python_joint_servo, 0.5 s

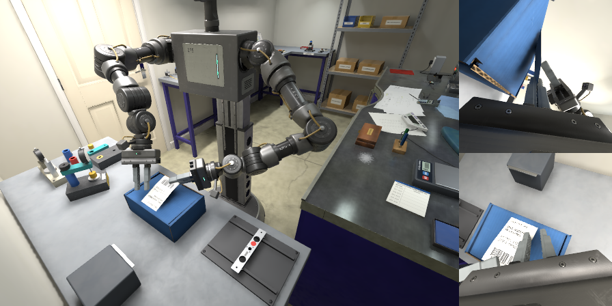R joints 95 -6 -114 74 -45 -16 -41, 640 105 124, 49 30 -82, 52 -85 0, 20. L joints 36 53 -70 107 7 0 -28, 563 167 115, 65 -75 -15, 21 -2 98, 0. Torso joints 844. Base. Camera 919 635 597, -69 -45 -56, -53 85 -3
right.servo_j([1.650, -0.113, -1.987, 1.291, -0.791, -0.280, -0.713])
right.gripper.move(0.020)
left.servo_j([0.631, 0.922, -1.223, 1.872, 0.115, -0.003, -0.485])
left.gripper.move(0.000)
torso.move(0.844)
base.move(0.000, 0.000, 0.000)

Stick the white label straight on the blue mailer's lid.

right.servo_j([1.573, -0.264, -2.010, 1.054, -0.768, -0.236, -0.765])
left.servo_j([0.596, 0.911, -1.230, 1.847, 0.141, 0.024, -0.514])
